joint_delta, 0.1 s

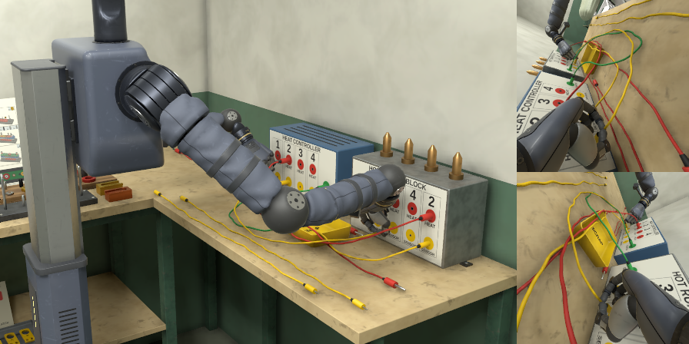R joints 38 31 -31 68 77 -65 -94, 633 -231 893, 43 1 -90, -1 100 0, 0, tips 18 38 106, 19 52 109, 6 46 62, -11 43 55, -22 42 51. L joints 29 34 -17 74 74 -72 -97, 598 286 892, 41 1 -91, -1 100 0, 0, tips 18 -39 106, 20 -51 108, 7 -45 62, -10 -43 56, -22 -42 51. Torso joints 791. Base. Camera -402 -1475 1542, 46 84 -29, 87 -49 0

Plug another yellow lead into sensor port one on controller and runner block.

R508494498484500499493500t503519488i504482486m500500500r500500500l500500500 L508496498487499501494500t502483489i503516487m500500501r499500501l500500500
